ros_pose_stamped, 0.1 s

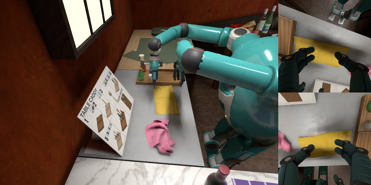R 506 -136 149, -2 0 -100, 0 -100 0, 51, tips 0 -35 145, 12 33 147, -12 33 146. L 357 -138 148, 1 0 -100, -28 96 0, 51, tips 0 35 146, 12 -34 147, -12 -34 147. Base. Camera 484 719 711, 11 -78 -61, -99 -11 -4
right_pose: {position: {x: 0.5064, y: -0.1355, z: 0.1492}, orientation: {x: -1.000, y: -0.001, z: 0.011, w: 0.002}}
right_gripper: {position: 0.0515}
right_thumb: {thumb_x: 0.0000, thumb_y: -0.0351, thumb_z: 0.1454}
right_index: {index_x: 0.0115, index_y: 0.0335, index_z: 0.1466}
right_middle: {middle_x: -0.0115, middle_y: 0.0335, middle_z: 0.1463}
left_pose: {position: {x: 0.3575, y: -0.1384, z: 0.1478}, orientation: {x: -0.139, y: 0.990, z: 0.000, w: 0.004}}
left_gripper: {position: 0.0514}
left_thumb: {thumb_x: 0.0000, thumb_y: 0.0348, thumb_z: 0.1457}
left_index: {index_x: 0.0115, index_y: -0.0337, index_z: 0.1466}
left_middle: {middle_x: -0.0115, middle_y: -0.0338, middle_z: 0.1466}
base: {forward: 0.0000, left: 0.0000, turn_left: 0.000}

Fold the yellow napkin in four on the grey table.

right_pose: {position: {x: 0.4973, y: -0.1346, z: 0.1092}, orientation: {x: -0.999, y: -0.023, z: 0.039, w: -0.002}}
right_gripper: {position: 0.0516}
right_thumb: {thumb_x: 0.0000, thumb_y: -0.0354, thumb_z: 0.1454}
right_middle: {middle_x: -0.0115, middle_y: 0.0335, middle_z: 0.1462}
left_pose: {position: {x: 0.3701, y: -0.1399, z: 0.1088}, orientation: {x: -0.139, y: 0.990, z: 0.001, w: 0.032}}
left_thumb: {thumb_x: 0.0000, thumb_y: 0.0349, thumb_z: 0.1457}
left_index: {index_x: 0.0115, index_y: -0.0338, index_z: 0.1465}
left_middle: {middle_x: -0.0115, middle_y: -0.0339, middle_z: 0.1465}
